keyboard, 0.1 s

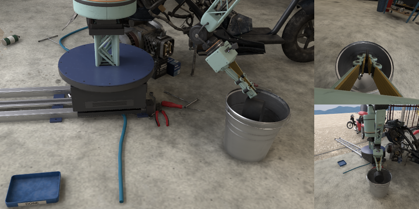R 454 705 1163, 69 61 -39, -49 0 -87, 9. Base. Camera 1013, 3 56 82, 100 -6 0

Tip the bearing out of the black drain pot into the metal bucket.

> a5 f7 w3 k2 l3 x9
